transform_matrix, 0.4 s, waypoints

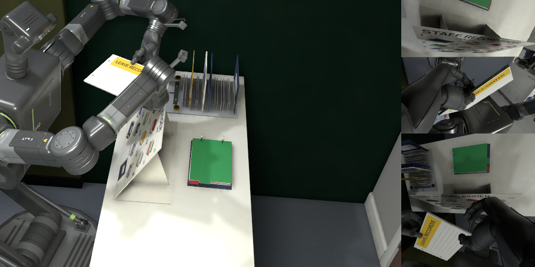R 408 89 366, -69 58 -44, 53 -1 -85, 35, tips 15 22 124, 24 72 126, 6 72 125, -10 40 66, -21 39 60. L 314 246 335, -43 -90 -7, -22 2 97, 1, tips 16 -38 124, 24 -55 125, 7 -54 124, -10 -42 56, -22 -41 51. Base. Camera 795 -1130 1383, -12 72 -68, 97 24 9
right matrix: 0.493 0.533 -0.688 0.408 0.818 -0.014 0.575 0.089 0.297 -0.846 -0.442 0.366; gripper: 0.035; thumb: 0.015 0.022 0.124; index: 0.024 0.072 0.126; middle: 0.006 0.072 0.125; ring: -0.010 0.040 0.066; little: -0.021 0.039 0.060
left matrix: 0.877 -0.221 -0.427 0.314 -0.433 0.024 -0.901 0.246 0.210 0.975 -0.074 0.335; gripper: 0.001; thumb: 0.016 -0.038 0.124; index: 0.024 -0.055 0.125; middle: 0.007 -0.054 0.124; ring: -0.010 -0.042 0.056; little: -0.022 -0.041 0.051
base: 0.000 0.000 0.000

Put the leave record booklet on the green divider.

right matrix: 0.537 0.338 -0.773 0.392 0.797 0.097 0.596 0.098 0.276 -0.936 -0.218 0.345; gripper: 0.020; thumb: 0.015 0.028 0.124; index: 0.024 0.062 0.126; middle: 0.006 0.063 0.125
left matrix: 0.877 -0.221 -0.427 0.314 -0.432 0.027 -0.901 0.245 0.211 0.975 -0.072 0.335; gripper: 0.000; thumb: 0.018 -0.061 0.114; index: 0.022 -0.045 0.121; middle: 0.006 -0.044 0.119; ring: -0.011 -0.042 0.056; little: -0.021 -0.041 0.051
